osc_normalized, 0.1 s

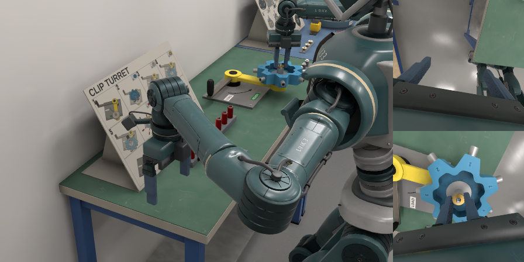R 422 -450 125, 3 -3 -100, -82 -57 -1, 23. L 301 418 181, 1 0 -100, 0 -100 0, 110. Base. Camera -195 1113 798, 46 -74 -50, -85 -53 1

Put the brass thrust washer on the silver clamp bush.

[0.000, 0.000, -0.003, 0.000, 0.000, 0.000, 0.25, 0.000, 0.000, 0.000, 0.000, 0.000, 0.000, -1.00, 0.000, 0.000, 0.000]
